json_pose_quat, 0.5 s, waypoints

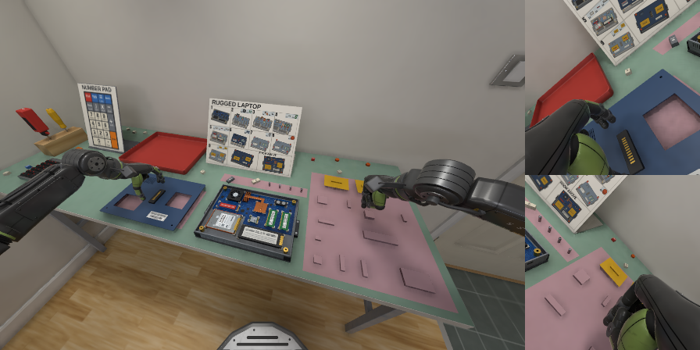R 429 -303 909, -1 0 -100, 100 -1 -1, 0, tips 21 44 80, 17 46 124, 6 43 75, -10 41 66, -23 39 59. L 554 412 848, -1 0 -100, -97 26 1, 76, tips 15 -2 125, 24 -94 126, 6 -93 125, -10 -40 65, -21 -39 59. Base. Head 0 42. Camera 105 0 1321, 74 0 -67, 0 -100 0
{"right": {"position": [0.429, -0.303, 0.909], "rotation": [0.004, -0.711, -0.703, 0.001], "gripper": 0.000, "thumb": [0.021, 0.044, 0.080], "index": [0.017, 0.046, 0.124], "middle": [0.006, 0.043, 0.075], "ring": [-0.010, 0.041, 0.066], "little": [-0.023, 0.039, 0.059]}, "left": {"position": [0.554, 0.412, 0.848], "rotation": [0.005, 0.609, -0.793, -0.003], "gripper": 0.076, "thumb": [0.015, -0.002, 0.125], "index": [0.024, -0.094, 0.126], "middle": [0.006, -0.093, 0.125], "ring": [-0.010, -0.040, 0.065], "little": [-0.021, -0.039, 0.059]}, "base": [0.000, 0.000, 0.000], "head": [0.000, 0.734]}

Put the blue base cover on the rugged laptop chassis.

{"right": {"position": [0.430, -0.303, 0.908], "thumb": [0.021, 0.044, 0.081], "index": [0.017, 0.048, 0.125], "middle": [0.006, 0.044, 0.075], "ring": [-0.010, 0.040, 0.067], "little": [-0.022, 0.038, 0.060]}, "left": {"position": [0.554, 0.410, 0.826], "rotation": [0.005, 0.610, -0.793, -0.004], "gripper": 0.079, "thumb": [0.015, 0.000, 0.125], "middle": [0.006, -0.094, 0.125], "ring": [-0.010, -0.041, 0.066], "little": [-0.021, -0.038, 0.059]}}
